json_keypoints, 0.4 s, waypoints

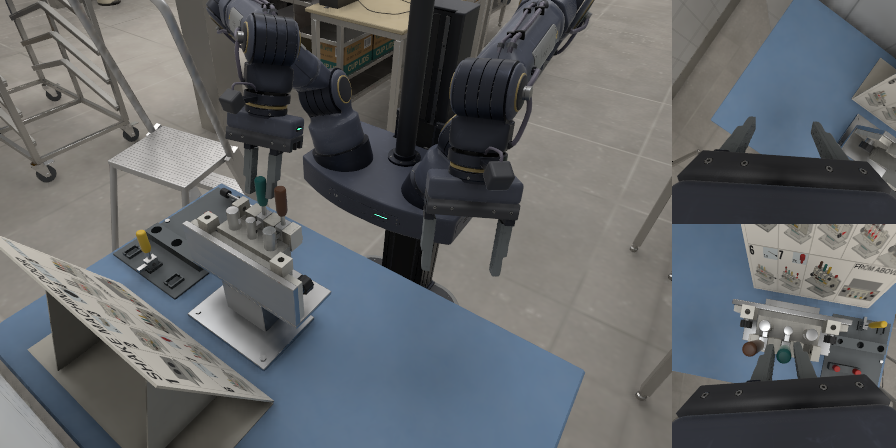R 532 35 263, 33 9 -94, 27 -96 0, 27. L 496 367 266, 29 17 -94, 50 -86 0, 80. Base. Camera 942 491 710, -60 -45 -66, -60 80 0
{"right": {"points": [493.1, 23.7, 375.7, 526.2, 57.1, 262.9, 538.6, 12.1, 262.8]}, "left": {"points": [461.0, 346.8, 379.4, 521.2, 324.2, 266.5, 471.0, 410.5, 266.5]}, "base": [0.0, 0.0, 0.000]}

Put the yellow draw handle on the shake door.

{"right": {"points": [481.3, 21.9, 405.6, 514.6, 55.4, 292.9, 527.0, 10.4, 292.8]}, "left": {"points": [461.1, 346.9, 379.4, 521.2, 324.3, 266.4, 471.0, 410.6, 266.5]}, "base": [0.1, -0.2, 0.000]}
